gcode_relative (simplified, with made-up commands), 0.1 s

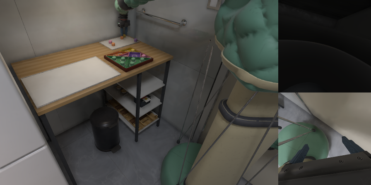R 23 -272 448, 40 -1 -92, -4 -100 -1, 110. L 962 586 886, 0 0 -100, 65 -76 0, 40. Base. Camera -589 511 1405, 79 -5 -62, -3 -100 4

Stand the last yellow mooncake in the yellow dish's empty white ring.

G4 P0
